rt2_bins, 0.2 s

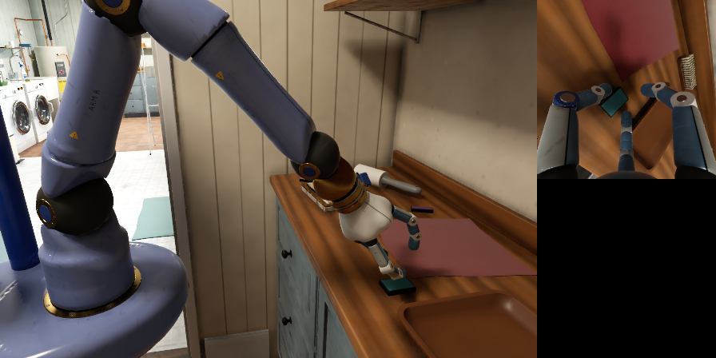R 549 -234 59, 61 -15 -78, 16 -94 31, 48, tips 0 -32 147, 27 16 147, -28 16 147. Base. Camera 102 -636 409, 41 84 -34, 90 -44 -2

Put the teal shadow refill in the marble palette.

0 132 124 124 128 128 128 168 128 128 128 128 128 128 128 128 128 128 128 128
